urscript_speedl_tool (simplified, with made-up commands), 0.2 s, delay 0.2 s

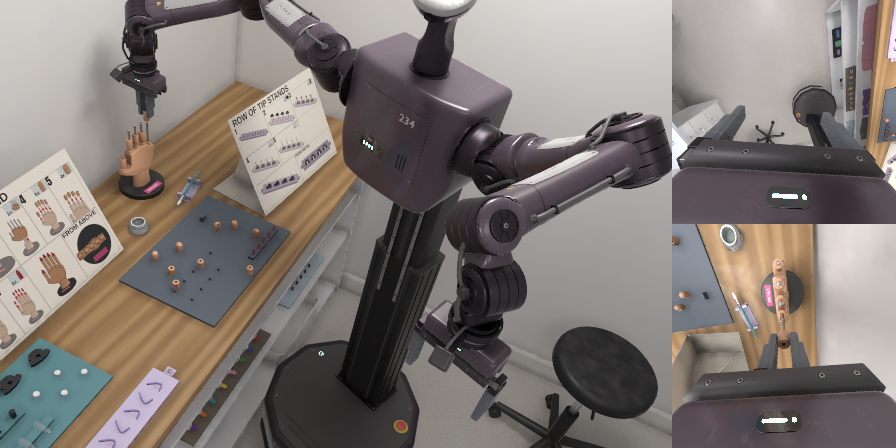R -373 983 1469, 0 100 0, -88 0 48, 17. L 276 739 512, 0 100 0, -72 0 70, 110. Base. Camera 2064, 10 66 74, 99 -15 0

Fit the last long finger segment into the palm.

right: speedl(in_tool([0.003, -0.001, 0.019, 0.00, 0.00, 0.00]), a=5)
right: rq_move(255)
left: speedl(in_tool([0.000, 0.000, 0.000, 0.00, 0.00, 0.00]), a=5)
left: rq_move(0)
set_base([0.000, 0.000, 0.00])
